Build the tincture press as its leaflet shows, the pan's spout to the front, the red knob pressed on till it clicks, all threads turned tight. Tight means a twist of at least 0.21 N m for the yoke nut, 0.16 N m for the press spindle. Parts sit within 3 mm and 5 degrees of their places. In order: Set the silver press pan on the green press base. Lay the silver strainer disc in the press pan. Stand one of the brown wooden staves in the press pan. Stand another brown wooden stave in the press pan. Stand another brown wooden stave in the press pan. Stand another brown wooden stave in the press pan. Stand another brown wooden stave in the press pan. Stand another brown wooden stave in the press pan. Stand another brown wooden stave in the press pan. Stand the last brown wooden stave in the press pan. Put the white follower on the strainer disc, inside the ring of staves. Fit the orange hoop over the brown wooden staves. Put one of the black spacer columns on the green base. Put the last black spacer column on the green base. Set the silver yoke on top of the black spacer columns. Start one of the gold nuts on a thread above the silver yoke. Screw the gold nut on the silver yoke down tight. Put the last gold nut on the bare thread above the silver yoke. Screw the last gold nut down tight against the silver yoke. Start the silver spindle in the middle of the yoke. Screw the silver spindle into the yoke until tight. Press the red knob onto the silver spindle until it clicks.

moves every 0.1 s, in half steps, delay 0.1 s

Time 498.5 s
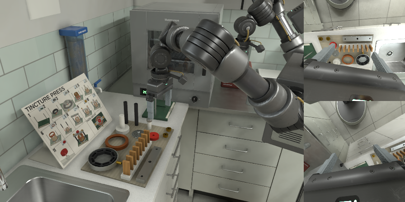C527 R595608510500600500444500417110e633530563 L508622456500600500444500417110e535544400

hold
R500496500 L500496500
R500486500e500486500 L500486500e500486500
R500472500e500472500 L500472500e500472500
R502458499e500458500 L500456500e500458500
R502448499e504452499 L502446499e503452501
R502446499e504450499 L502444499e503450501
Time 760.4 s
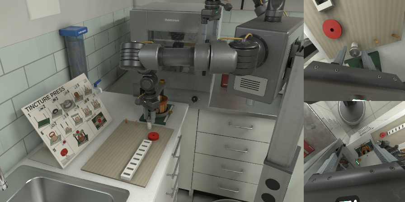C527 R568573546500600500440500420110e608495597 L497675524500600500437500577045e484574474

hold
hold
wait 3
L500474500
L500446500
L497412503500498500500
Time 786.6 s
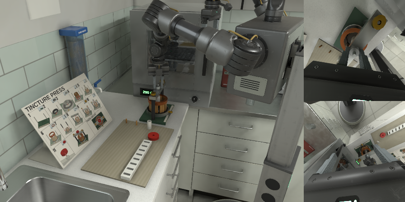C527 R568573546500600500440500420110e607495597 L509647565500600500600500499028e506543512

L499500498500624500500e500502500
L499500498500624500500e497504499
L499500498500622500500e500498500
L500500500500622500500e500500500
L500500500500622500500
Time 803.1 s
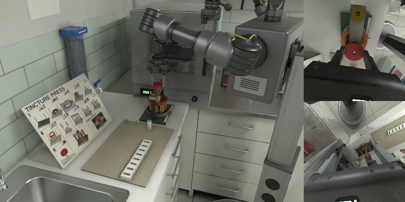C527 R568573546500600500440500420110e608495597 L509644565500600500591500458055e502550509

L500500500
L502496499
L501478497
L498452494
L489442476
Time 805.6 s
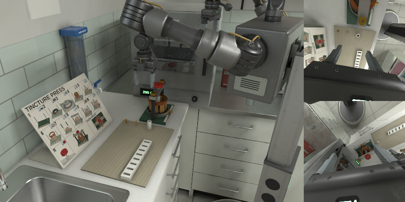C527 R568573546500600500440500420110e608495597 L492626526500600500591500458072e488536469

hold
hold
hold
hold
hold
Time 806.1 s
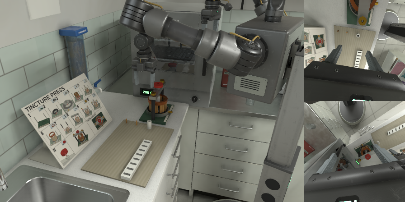C527 R568573546500600500440500420110e608495597 L492626526500600500591500458072e488536469

done
